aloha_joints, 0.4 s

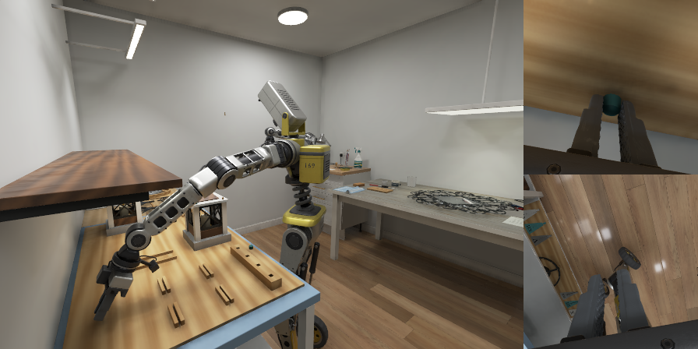R joints 133 81 -115 121 -75 102 -106, 330 -349 290, 0 0 -100, -56 -83 0, 14. L joints 71 82 -128 40 -46 25 7, 277 818 36, 25 44 -86, -87 50 0, 17. Torso joints 484. Base. Camera -348 1115 486, 45 -88 -17, -89 -45 -1
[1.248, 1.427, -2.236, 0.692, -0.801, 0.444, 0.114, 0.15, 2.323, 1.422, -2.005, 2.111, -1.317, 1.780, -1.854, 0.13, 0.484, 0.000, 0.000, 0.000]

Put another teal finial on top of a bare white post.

[1.585, 1.630, -2.188, 1.045, -1.569, 0.593, 0.612, 0.00, 2.323, 1.422, -2.005, 2.111, -1.317, 1.780, -1.854, 0.13, 0.484, 0.000, 0.000, 0.000]
